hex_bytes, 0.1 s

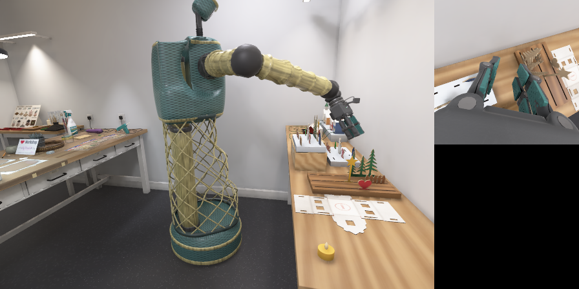R 604 252 996, 37 83 -43, -76 1 -65, 38. Base. Camera 434, -1 27 96, 100 5 0

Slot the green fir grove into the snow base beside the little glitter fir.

85989382387D801745A92800800800
